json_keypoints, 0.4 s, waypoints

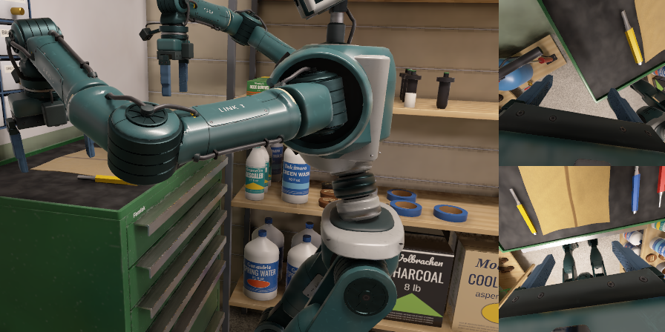R 414 -80 1163, -1 0 -100, 0 -100 0, 107. L 501 285 1067, 6 -22 -97, -67 -73 12, 104. Base. Camera 25 948 1265, 18 -95 -26, -98 -19 3
{"right": {"points": [415.8, -79.8, 1282.6, 414.4, -16.5, 1162.4, 414.6, -144.0, 1162.8]}, "left": {"points": [493.0, 311.1, 1184.1, 459.0, 239.9, 1074.4, 542.6, 330.3, 1059.9]}, "base": [0.0, 0.0, 0.000]}

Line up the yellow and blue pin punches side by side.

{"right": {"points": [477.2, -177.5, 1196.6, 457.6, -139.0, 1077.8, 459.3, -218.4, 1078.3]}, "left": {"points": [486.5, 198.8, 1158.3, 480.8, 150.3, 1041.6, 503.6, 226.7, 1036.1]}, "base": [0.1, 0.2, 0.000]}
